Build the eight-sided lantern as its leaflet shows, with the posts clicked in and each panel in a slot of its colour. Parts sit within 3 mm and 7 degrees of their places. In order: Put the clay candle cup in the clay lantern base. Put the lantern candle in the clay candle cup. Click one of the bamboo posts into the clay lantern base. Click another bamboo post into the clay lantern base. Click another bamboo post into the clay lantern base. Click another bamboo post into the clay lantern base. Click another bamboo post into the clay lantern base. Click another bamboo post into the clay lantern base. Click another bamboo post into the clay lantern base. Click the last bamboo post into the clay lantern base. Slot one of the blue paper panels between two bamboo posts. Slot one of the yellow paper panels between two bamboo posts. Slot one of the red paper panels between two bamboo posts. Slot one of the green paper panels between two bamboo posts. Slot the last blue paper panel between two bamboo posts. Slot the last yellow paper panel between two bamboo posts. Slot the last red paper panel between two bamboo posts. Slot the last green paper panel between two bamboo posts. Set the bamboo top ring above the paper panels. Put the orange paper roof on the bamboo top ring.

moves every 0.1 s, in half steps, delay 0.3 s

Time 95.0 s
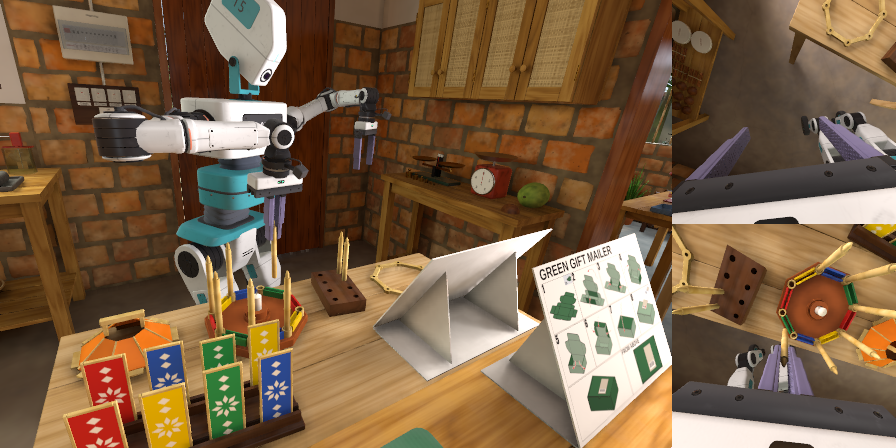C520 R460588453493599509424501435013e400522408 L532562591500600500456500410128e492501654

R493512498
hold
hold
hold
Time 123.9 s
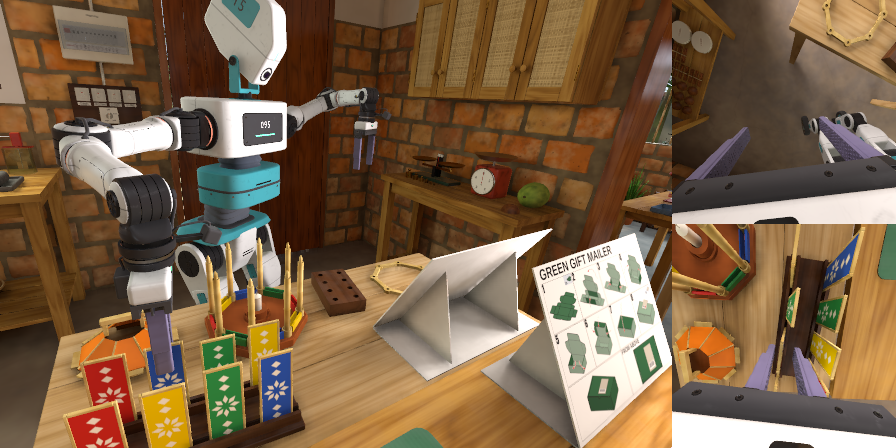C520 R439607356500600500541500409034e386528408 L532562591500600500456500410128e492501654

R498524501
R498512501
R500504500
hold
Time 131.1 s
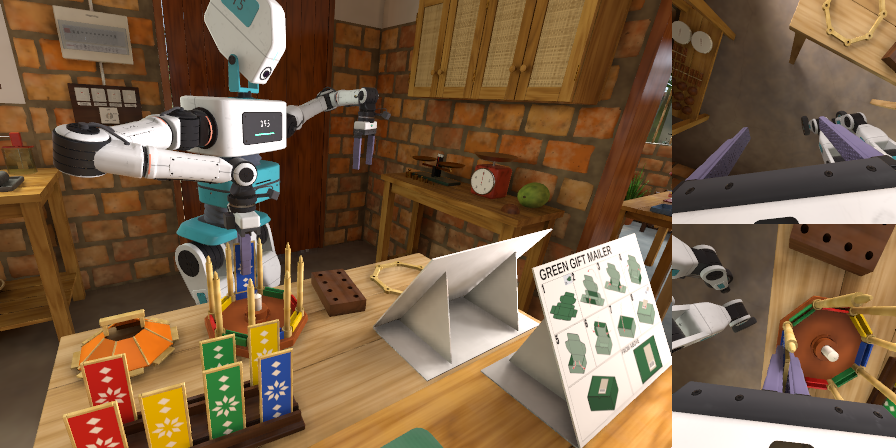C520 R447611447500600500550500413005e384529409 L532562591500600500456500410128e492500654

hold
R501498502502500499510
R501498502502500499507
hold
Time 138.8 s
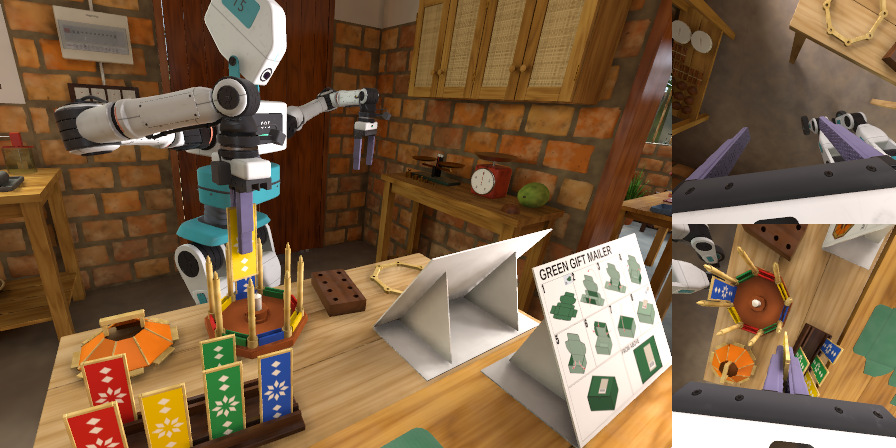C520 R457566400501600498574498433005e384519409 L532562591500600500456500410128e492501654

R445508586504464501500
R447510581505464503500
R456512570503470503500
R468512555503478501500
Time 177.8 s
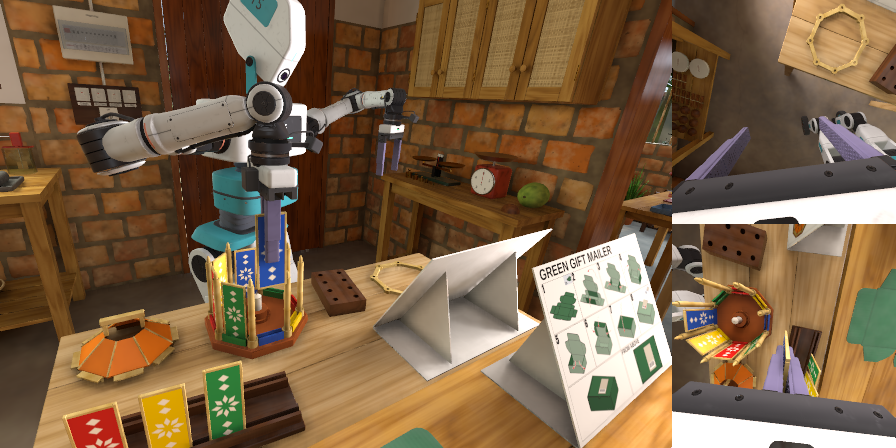C520 R474569394499600498548498412005e403525400 L553562568500600500447500415128e520501635

R494502527
hold
hold
R500500500500498500500
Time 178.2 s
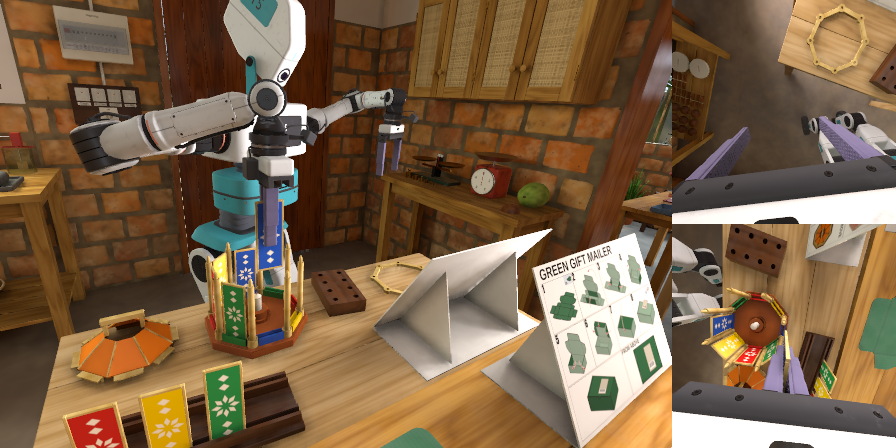C520 R472568404499600500550500413005e401525400 L553562568500600500447500415128e520501635

R501500502
hold
hold
hold
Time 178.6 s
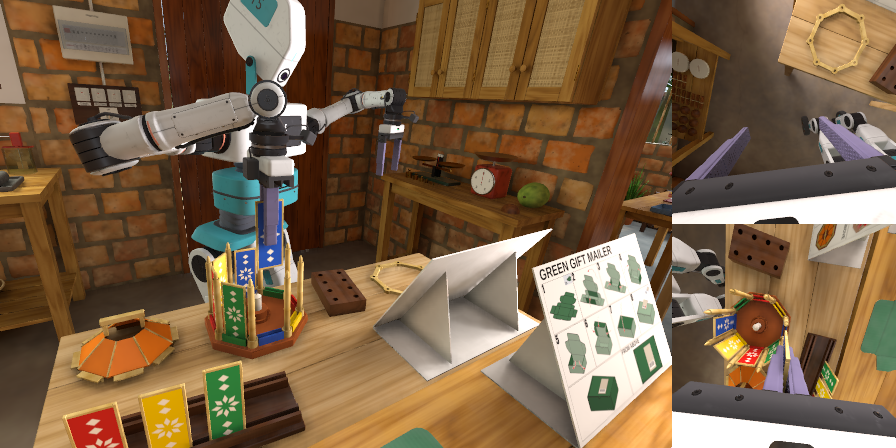C520 R472568405499600500550500414005e401525400 L553562568500600500447500415128e520501635

R499518498500502500500
R499540496
R497564499
R498580501
R500590500
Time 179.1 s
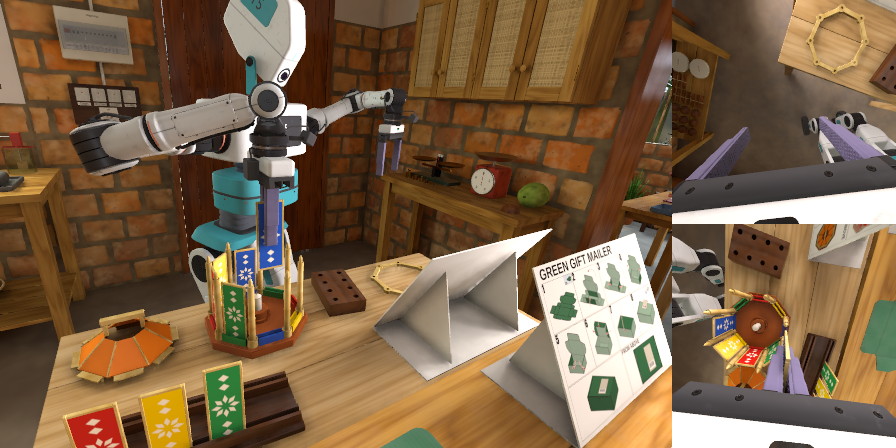C520 R472571404499600500550500413005e400526400 L553562568500600500447500415128e520501635

R500592500498500501500e494514502
R500590500497500503500e503516501
R500582500496500506500
R500564500
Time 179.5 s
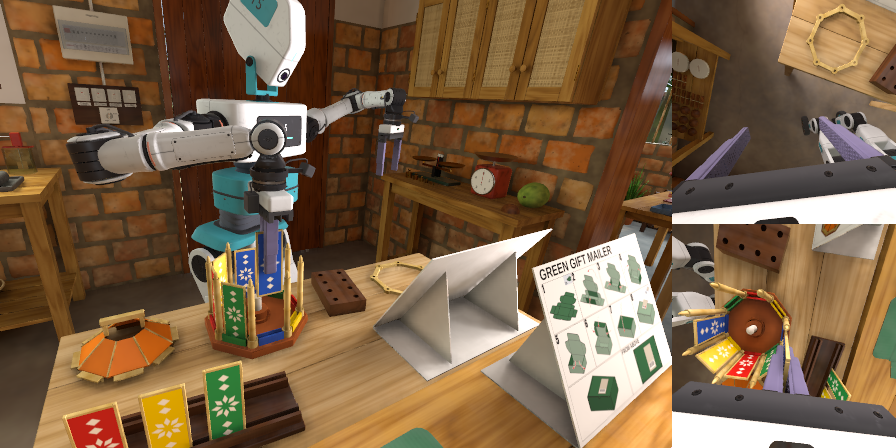C520 R471592404498600499550500413005e398531401 L553562568500600500447500415128e520501635

R499544498499500503500
R500526500
R501514502
R500510500
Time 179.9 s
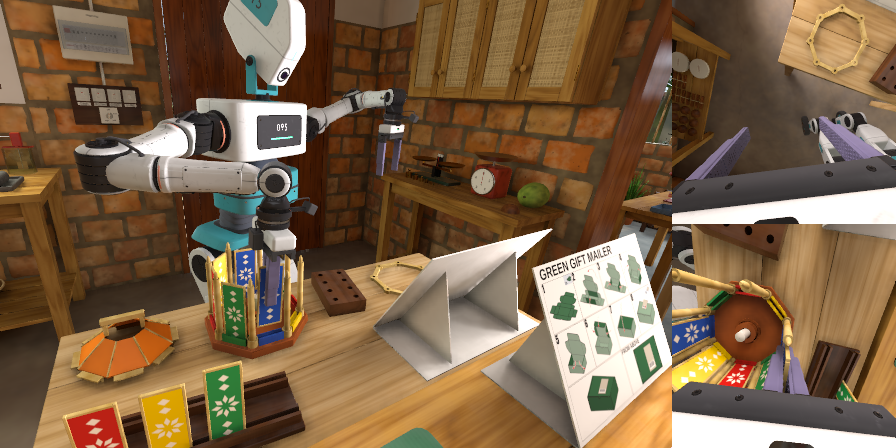C520 R471606404495600497549500413005e400535401 L553562568500600500447500415128e520500635

R500508500
hold
R502500499499500498500
R503500501
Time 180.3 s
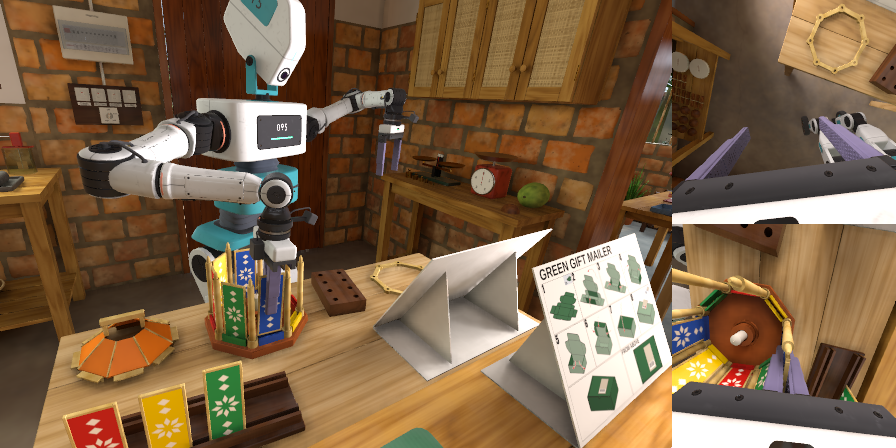C520 R471610404494600497550501413005e400536401 L553562568500600500447500415128e520500635

R503500501501500497500
R503502503
hold
R503504501501500497500
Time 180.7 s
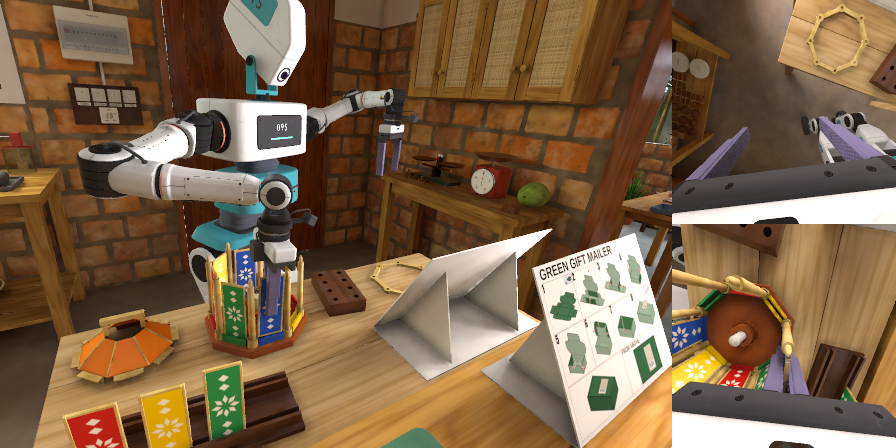C520 R472610404496600498550500413005e400536401 L553562568500600500447500415128e520500635

R503506501
R500510500501500497500
R498512501503500497500
R497514499503500495500
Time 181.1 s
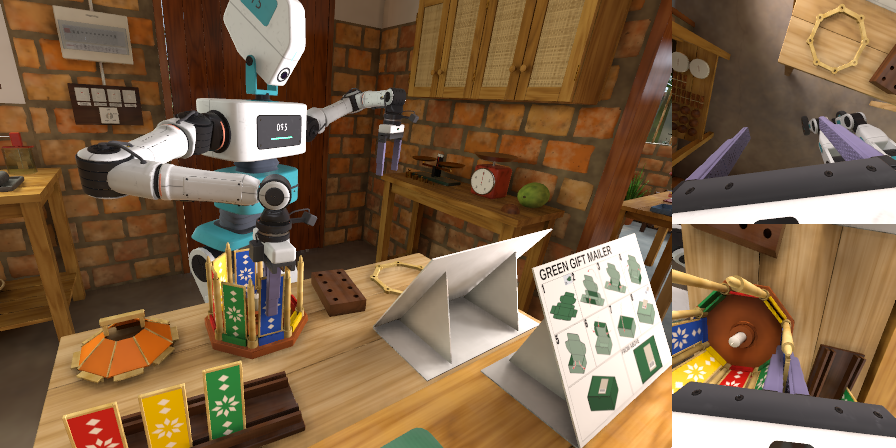C520 R472610404496600498549500413005e399536401 L553562568500600500447500415128e520500635

R499514498
R500512500
R500508500
hold
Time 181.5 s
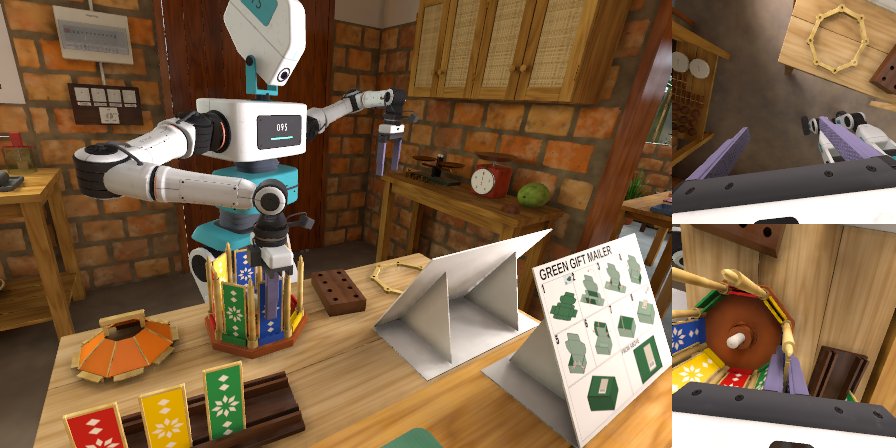C520 R471613404499600499549500413005e397536401 L553562568500600500447500415128e520500635

hold
R500502500500500500510
R500502500500500500507
hold
hold
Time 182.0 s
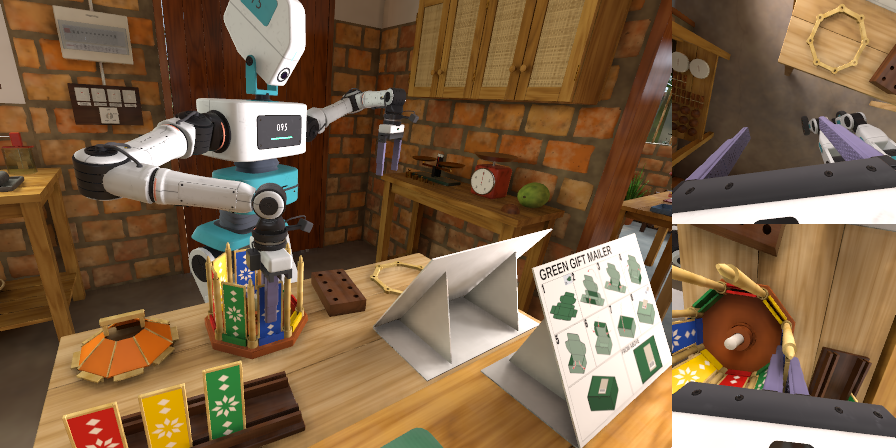C520 R471614404499600499550500413005e398537401 L553562568500600500447500415128e520500635

hold
hold
hold
hold
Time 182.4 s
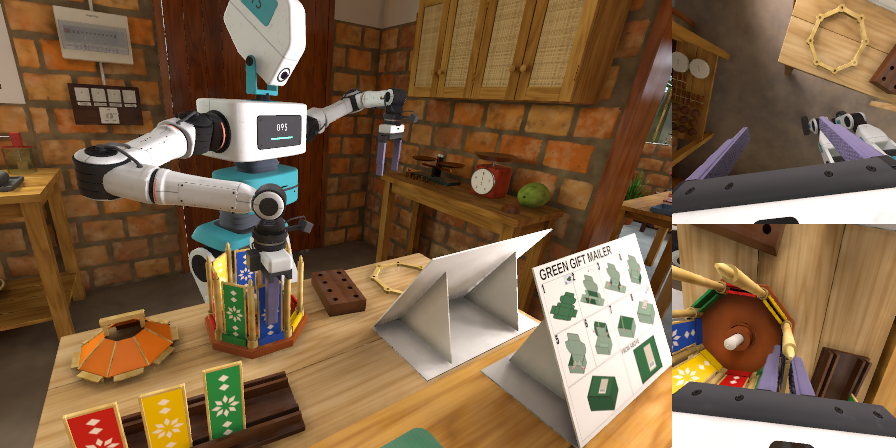C520 R471615404499600499550500413012e398537401 L553562568500600500447500415128e520500635

hold
hold
R500498500500500500521
R500492500
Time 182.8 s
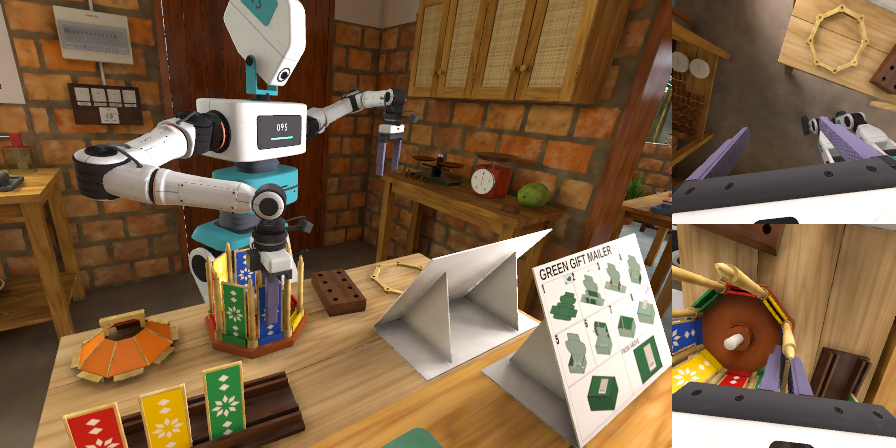C520 R471615404499600499550500413012e398537401 L553562568500600500447500415128e520500635

R500474500
R499452498
R499428498
R500410500
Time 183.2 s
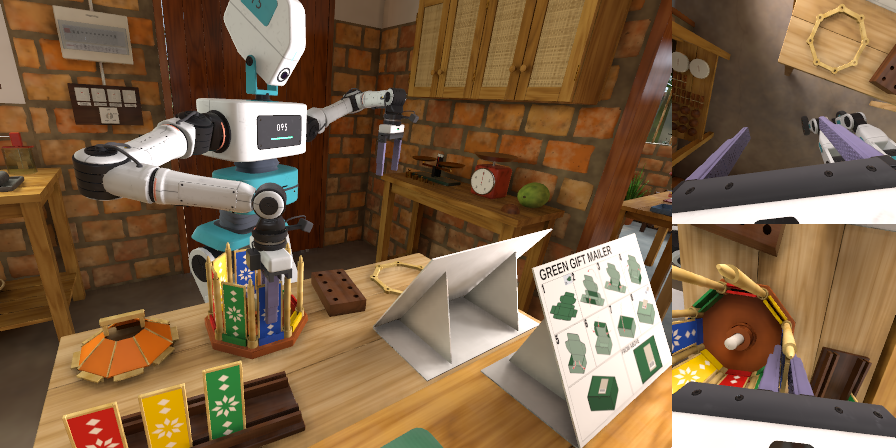C520 R471613404499600499550500413031e397536401 L553562568500600500447500415128e520500635

R500402500
R499406496
R493426479
R486452458501502502500
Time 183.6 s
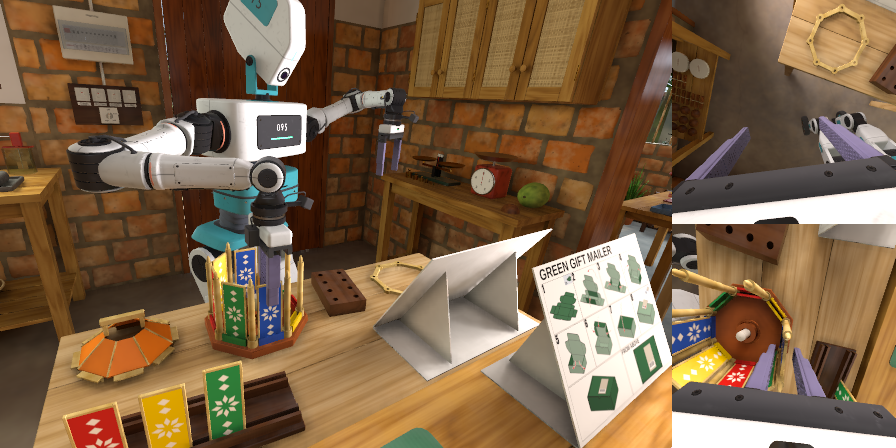C520 R471593404499600499550499413033e397531401 L553562568500600500447500415128e520500635

R476480434502504499500
R467500414500504500500
R462512405500504500500
R462514401500504500500e484492501
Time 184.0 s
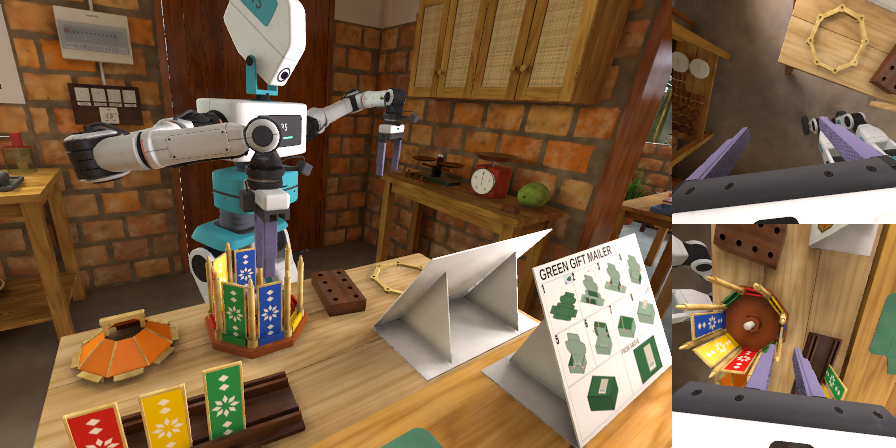C520 R469581398499600500549500413033e395529401 L553562568500600500447500415128e520500635

R464514400498504501500
R464514400497504499500
R462516401497504499500
R462514401498504501500
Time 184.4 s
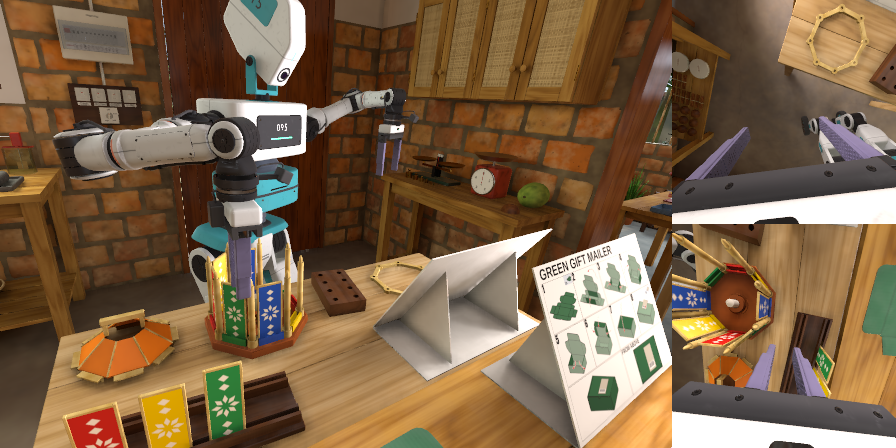C520 R461584376499600501546501411033e392528401 L553562568500600500447500415128e520501635

R466514404498504501500
R469514409
R475510426497502499500
R482506447
